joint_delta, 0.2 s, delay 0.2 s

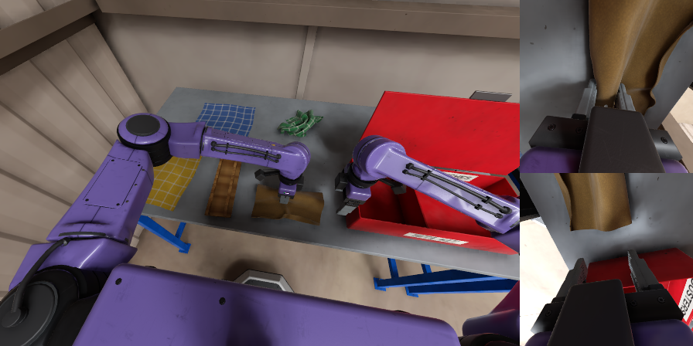R joints 78 61 100 126 -58 -114 14, 403 -198 88, 0 0 -100, 100 -4 0, 70. L joints 92 14 74 97 -64 -89 17, 427 -30 18, 0 0 -100, -100 4 0, 32. Torso joints 748. Base. Head 9 56. Camera 120 11 602, 55 8 -83, 15 -99 0

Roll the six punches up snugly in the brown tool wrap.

L511501503501513494500490 B500500500 E500499
